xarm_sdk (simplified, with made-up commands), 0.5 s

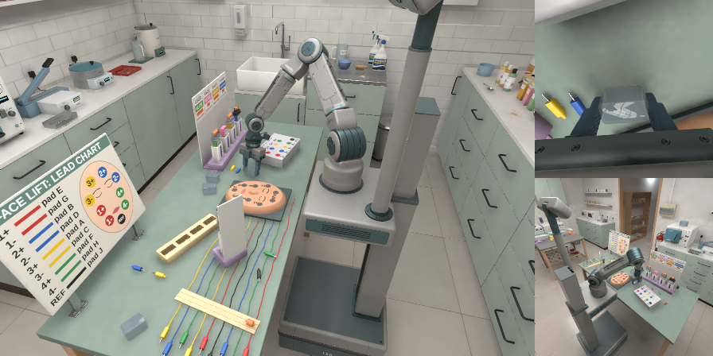R 455 -103 26, 6 15 -99, -93 37 0, 56. Base. Camera 61 1022 831, 22 -78 -58, -96 -27 -1
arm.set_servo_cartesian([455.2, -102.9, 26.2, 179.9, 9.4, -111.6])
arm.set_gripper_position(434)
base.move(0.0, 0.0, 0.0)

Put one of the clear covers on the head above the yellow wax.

arm.set_servo_cartesian([459.9, -109.1, 56.1, 179.9, 9.4, -113.4])
arm.set_gripper_position(356)
base.move(-0.1, 0.0, 0.0)
